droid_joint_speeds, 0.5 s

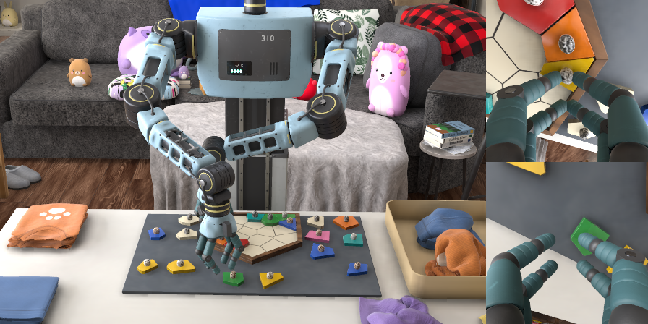R joints 66 15 -91 60 71 -68 -74, 543 -73 864, 6 4 -100, -55 84 0, 24, tips 19 -20 131, 19 20 131, -19 20 131, -19 -20 131. L joints 61 -4 -105 80 -113 73 27, 303 -105 843, -8 -2 -100, 43 -90 -2, 9, tips 18 12 131, 19 -13 131, -19 -6 127, -19 6 127. Torso joints 811. Base. Camera 2037 26 1755, -92 -3 -39, -3 100 0

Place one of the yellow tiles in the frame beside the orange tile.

[0.01, 0.01, 0.00, 0.01, 0.01, -0.01, 0.00, 0.78, 0.000, 0.000, 0.000, 0.000, 0.000, 0.000, 0.000, 0.000, 0.000, 0.000, 0.000, 0.000, 0.00, 0.00, 0.00, -0.01, 0.00, 0.00, -0.01, 1.00, 0.000, 0.009, 0.003, 0.001, -0.015, 0.007, 0.000, -0.006, 0.004, 0.000, 0.006, 0.004, 0.000, 0.000, 0.000, 0.000]
